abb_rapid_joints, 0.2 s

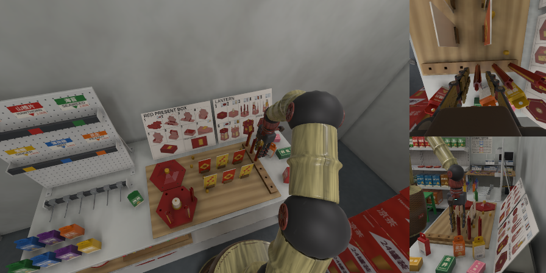R joints 18 27 29 80 0 44 -120, 630 -199 125, -1 0 -100, 98 19 0, 42. Torso joints 256. Camera 58 180 945, 66 -7 -75, -11 -99 0
MoveAbsJ [18.5,27.4,28.6,80.2,0.3,43.9,-119.8], vmax, fine, tool0;
g_MoveTo 42.4;
Set_torso [255.6];

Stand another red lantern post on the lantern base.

MoveAbsJ [18.5,27.4,28.8,80.2,0.3,43.5,-119.8], vmax, fine, tool0;
